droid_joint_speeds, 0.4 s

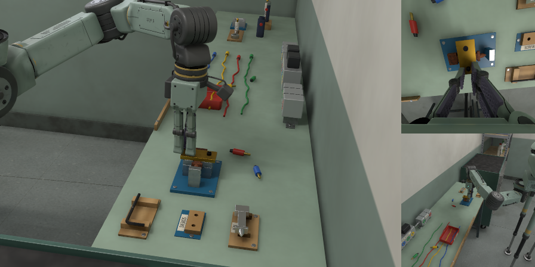R joints -61 103 74 115 -109 -98 135, 642 9 74, 0 0 -100, -21 -98 0, 14. Torso joints 569. Base. Camera 691 -896 543, -2 90 -44, 100 5 6

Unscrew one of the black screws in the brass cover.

[-0.02, 0.08, 0.04, 0.00, -0.05, 0.08, -0.46, 0.93, 0.000, 0.000, 0.000, 0.000]
